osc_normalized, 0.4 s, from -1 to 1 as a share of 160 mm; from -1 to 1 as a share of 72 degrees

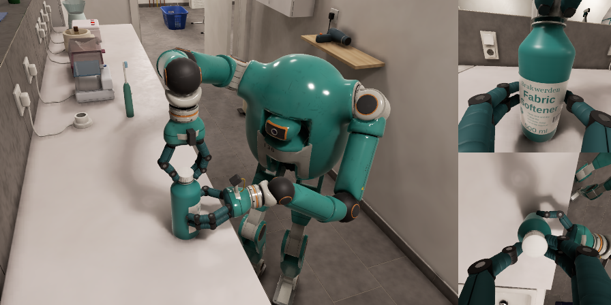R 612 -103 192, 0 -1 -100, -80 60 0, 29, tips 0 -24 145, 12 23 145, -12 21 146. L 612 -90 78, 63 -77 -11, -77 -64 1, 62, tips 0 52 145, 12 -28 147, -12 -28 147. Camera 1165 245 686, -76 -33 -56, -42 90 4

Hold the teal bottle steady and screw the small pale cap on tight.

[0.006, -0.011, 0.001, 0.004, 0.001, -0.327, 0.77, 0.000, 0.000, 0.000, 0.000, 0.000, 0.000, 0.000, 0.000, 0.000, 0.000, 0.000, 0.000, 0.000, 0.000, 0.000, 0.25, 0.000, 0.000, 0.000, 0.000, 0.000, 0.000, 0.000, 0.000, 0.000]
